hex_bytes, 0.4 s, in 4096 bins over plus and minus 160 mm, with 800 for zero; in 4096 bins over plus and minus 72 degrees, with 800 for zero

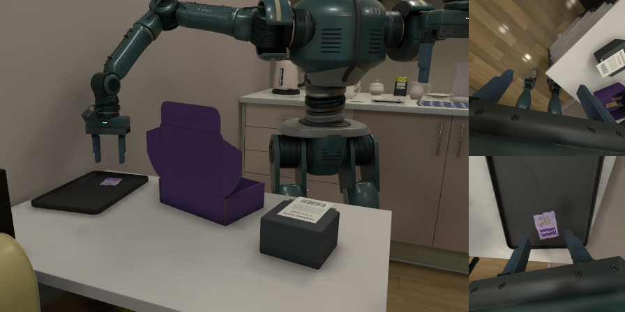R -350 301 1089, -1 100 -2, -100 -1 5, 58. L 426 46 790, 0 100 0, -99 0 -14, 110. Base. Camera 377, 0 26 97, 100 -1 0

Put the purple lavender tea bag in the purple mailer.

7F97F1A187F37FF80179E800800800800800800000800800800
